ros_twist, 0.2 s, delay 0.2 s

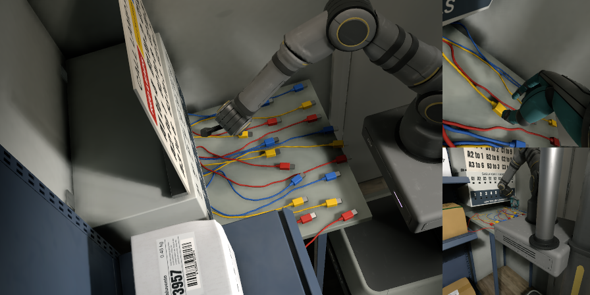R 465 -209 892, 0 0 -100, -26 -96 0, 15, tips 13 20 104, 13 58 105, 5 36 62. Base. Camera 509 484 1883, 2 -55 -84, -96 23 -17

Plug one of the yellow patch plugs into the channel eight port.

twist: {linear: {x: -0.005, y: 0.002, z: -0.060}, angular: {x: 0.00, y: 0.00, z: 0.00}}
gripper: {position: 0.015}
thumb: {thumb_x: 0.000, thumb_y: 0.000, thumb_z: 0.000}
index: {index_x: 0.000, index_y: 0.000, index_z: 0.000}
middle: {middle_x: 0.000, middle_y: 0.000, middle_z: 0.000}
cmd_vel: {linear: {x: 0.000, y: 0.000}, angular: {z: 0.00}}
